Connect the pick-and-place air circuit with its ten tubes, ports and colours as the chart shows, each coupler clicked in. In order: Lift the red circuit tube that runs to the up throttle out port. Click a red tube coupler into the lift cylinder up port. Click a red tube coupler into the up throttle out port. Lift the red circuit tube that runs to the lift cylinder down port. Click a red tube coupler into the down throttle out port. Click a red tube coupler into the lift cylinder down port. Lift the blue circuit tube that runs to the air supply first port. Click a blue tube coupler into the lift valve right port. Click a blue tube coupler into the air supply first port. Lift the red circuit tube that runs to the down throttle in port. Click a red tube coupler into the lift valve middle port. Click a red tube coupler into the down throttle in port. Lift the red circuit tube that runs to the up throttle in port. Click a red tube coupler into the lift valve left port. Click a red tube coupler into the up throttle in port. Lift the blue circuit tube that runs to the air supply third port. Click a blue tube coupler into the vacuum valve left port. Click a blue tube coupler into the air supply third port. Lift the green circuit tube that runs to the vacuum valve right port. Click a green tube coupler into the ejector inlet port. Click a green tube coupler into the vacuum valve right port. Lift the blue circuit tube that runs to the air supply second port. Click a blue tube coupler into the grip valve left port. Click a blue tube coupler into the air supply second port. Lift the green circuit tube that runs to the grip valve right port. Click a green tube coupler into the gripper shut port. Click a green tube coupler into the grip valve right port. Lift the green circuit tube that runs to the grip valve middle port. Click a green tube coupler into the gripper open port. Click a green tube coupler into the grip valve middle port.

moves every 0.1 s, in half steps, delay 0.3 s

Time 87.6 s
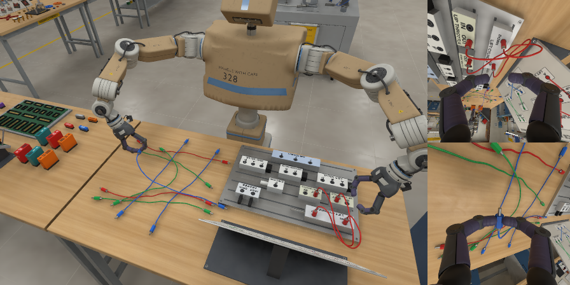C543 R413684443548587486584451477007t500489630i500513630e408607503 L601673371454589502498502400030t500524630i500477630e623602428

R549412478514532460500e513488489 L425434549502514501500
R561414468513532457500t500514490i500478485e505496494 L414442553502514501500
R567422465515528458500e499502497 L408454556502514501500
R570430460515526458500t500515488i500477483e496512500 L405464557502516501500
R575434455514524460500e495522497 L405474559501516503500
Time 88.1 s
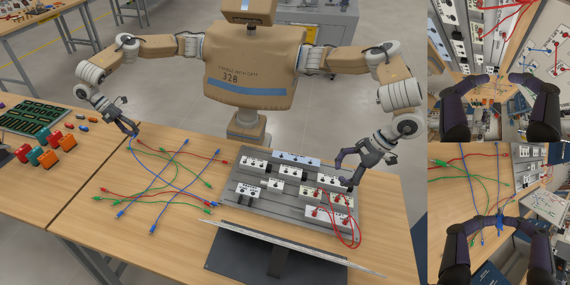C543 R422658437569567474548430447007t500490630i500513630e410602502 L582653381455589508486501401030t500524630i500477630e623589433

R574438452512522459500e498532490 L405484559499514502500e485492499
R576440453512518459500e504538479 L405490559499514502500
R576440453513516462500e508536480 L403494558501514503500
R573436454512514463500e511534474 L403500558501514503500
R569430457511512465500e523526469 L403504558501514503500
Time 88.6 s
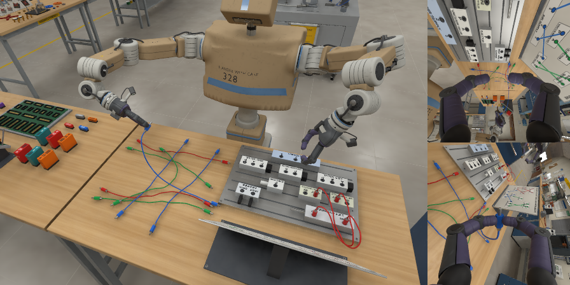C543 R441640424584542465508428432007t500490630i500513630e409608501 L557647396456589513473501404030t500524630i500477630e621585434

R556422466511508470500e524504470 L403508558499514502500
R540414478507506477500e524486476 L404512556499512502500
R522418491502504487500 L405518557501512503500
R509426500 L408526556501514503500
R503438504t500516488i500476482 L414538553499514502500
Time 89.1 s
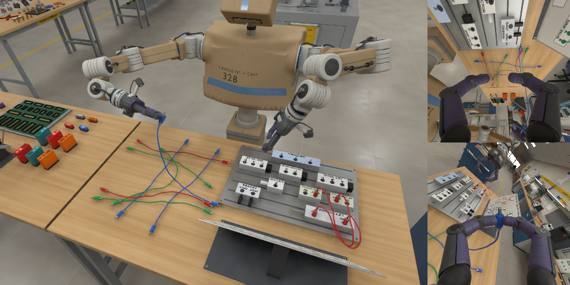C543 R456620413589522461482437424007t500490630i500513630e413610495 L531649411458589518461501408030t500524630i500477630e608586430

R504448505 L418550550499512502500
R504458505500500500500 L424562547501512503500
R504466505 L429568542501512503500
R504472505 L441562535499510502500
R507476504 L452554532497508501500
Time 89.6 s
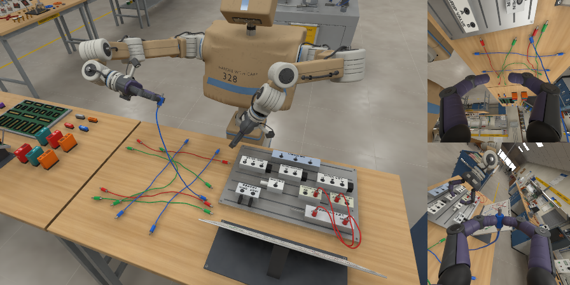C543 R457604412590520460481438424007t500490630i500513630e417599494 L508661425460589524450501413030t500524630i500477630e589593427

R506478505 L474530520
R506480505 L494508508
R507480504
R510478507500498500500 L504498502
R522470527500490500500
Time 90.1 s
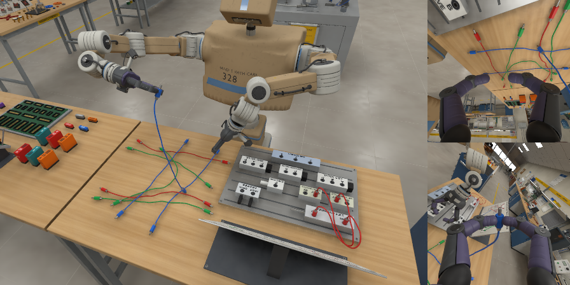C543 R456598413590520460481437424007t500490630i500513630e420595494 L497672432462589526445500417030t500524630i500477630e579599428

R537462550500482500500
R545458561500478500500
R547458562500478500500
R547462562500478500500
R547470562500476500500
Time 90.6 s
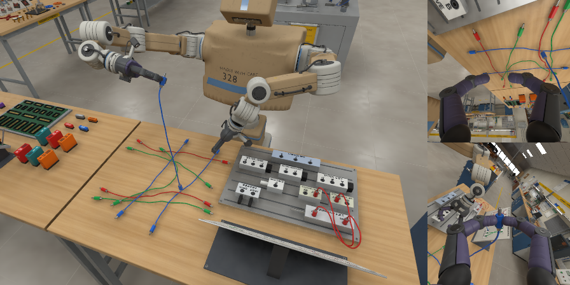C543 R462590421593520470489437423007t500490630i500513630e420590496 L497672432461589526445500416030t500524630i500477630e579599428

R546482560500476500500e489504508
R546494560500476500500e480518508
R543500560500478500500e482522504
R544500559500478500500e490518497
R546500560500476500500e493518496
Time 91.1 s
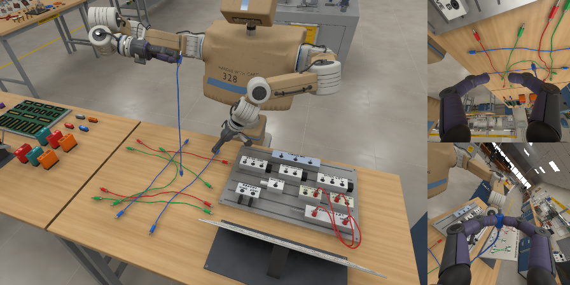C543 R474584436597520490505437422007t500490630i500513630e417590499 L497672432461589526445500416030t500524630i500477630e579600428

R545500557500476500500e495516497
R528500537
R512498515
R504498505501498498500
hold
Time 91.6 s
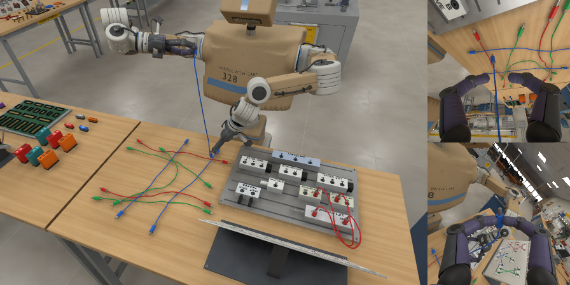C543 R483584450598521507519437424007t500490630i500513630e414595500 L497672432461589526445500416030t500524630i500477630e579599427

hold
hold
hold
R507498504 L504498500
R510500503 L507498499
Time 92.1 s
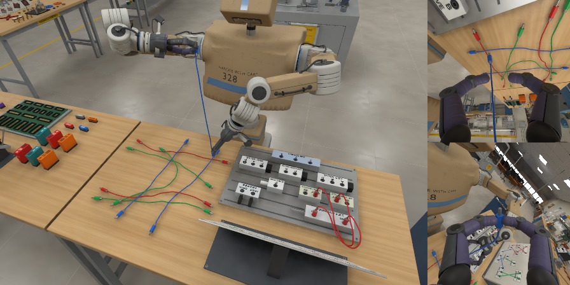C543 R483584450598520508519438424007t500490630i500513630e414595499 L497672432461589526445500416030t500524630i500477630e579599427

R510500503 L507498499
hold
hold
hold
hold
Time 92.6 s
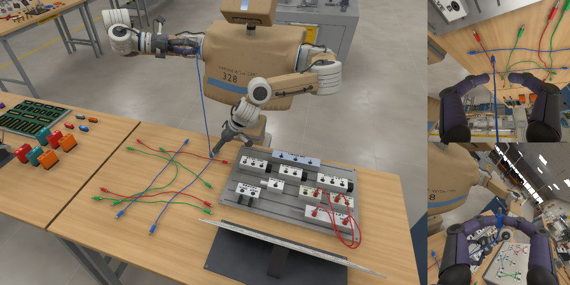C543 R484585450598520508519438424007t500490630i500513630e414595499 L498672431461589526445500416030t500524630i500477630e579599427

B499499502
B491495514
B481488531
B473482545
B470481549
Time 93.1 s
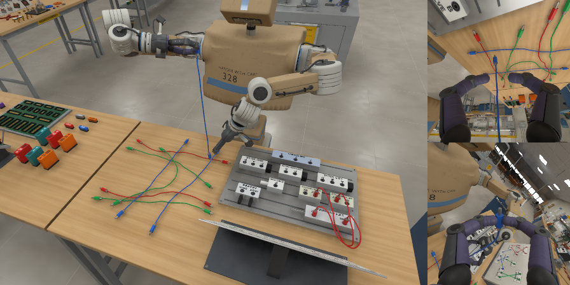C543 R485585450598520510520438424007t500490630i500513630e415595499 L499673431461589525446500416030t500524630i500477630e581599430

B474484542
B483489527
L503502495502500501500
hold
hold
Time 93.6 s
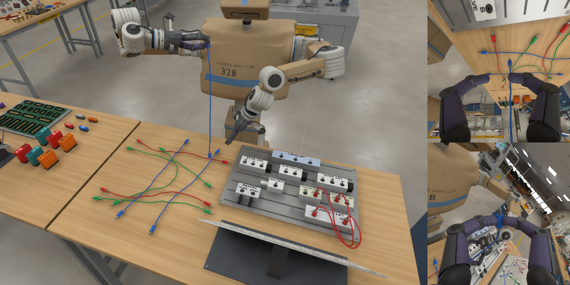C543 R493584460595520524531437428007t500490630i500513630e416595496 L509672443458589519459500409030t500524630i500477630e590600452

hold
hold
hold
L502498501
hold
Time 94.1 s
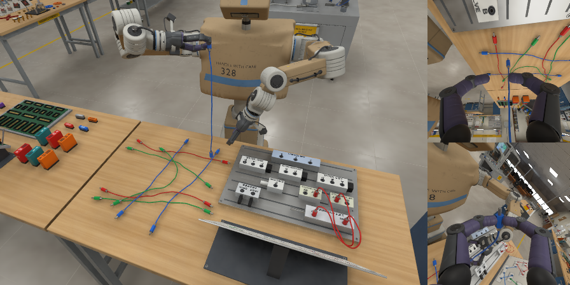C543 R493584460595520524531438429007t500490630i500513630e416595496 L510672443457588519460500409030t500524630i500477630e591600453

hold
hold
hold
hold
hold
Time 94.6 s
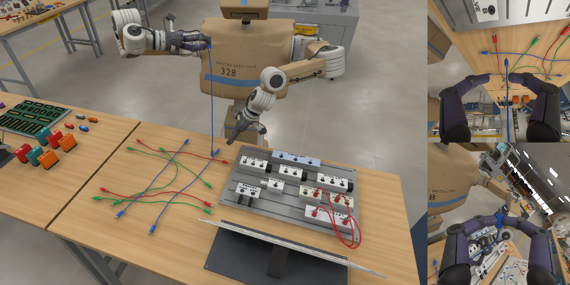C543 R493585459595520524531438428007t500490630i500513630e416595496 L509672443457588519460500409030t500524630i500477630e590600453

hold
hold
hold
hold
hold
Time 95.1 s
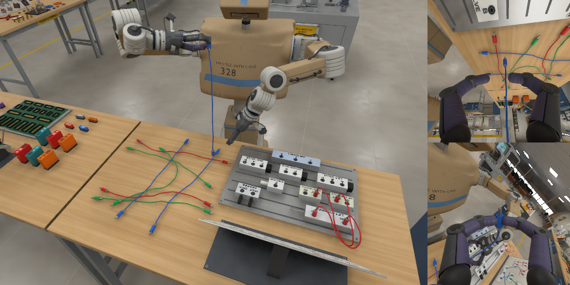C543 R493585459595520524531438428007t500490630i500513630e416595496 L509672443457588519460500409030t500524630i500477630e590600453

hold
hold
hold
hold
hold
